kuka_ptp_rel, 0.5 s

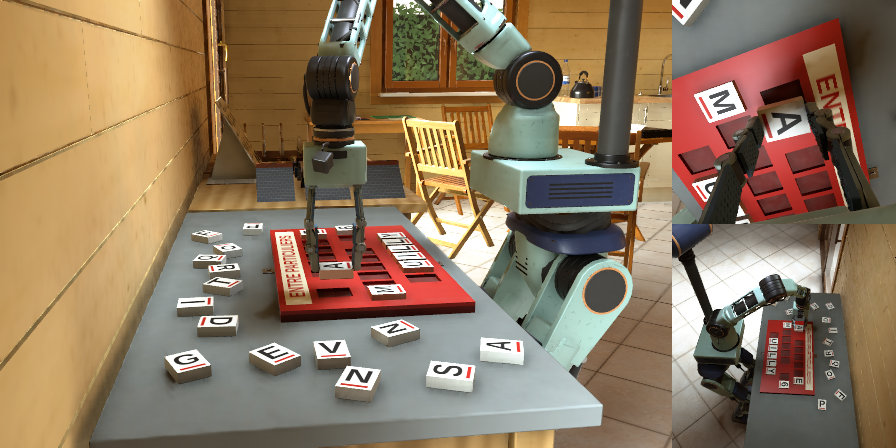R joints 6 44 45 111 -44 45 -22, 426 221 63, -1 -1 -100, 100 -6 -1, 53. Torso joints 370. Base. Camera 550 1231 359, -12 -97 -23, -99 12 0

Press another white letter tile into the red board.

PTP_REL {A1 -1.72, A2 2.32, A3 -0.80, A4 -1.71, A5 -1.67, A6 -0.10, A7 -2.01}
GRIP(43.9)
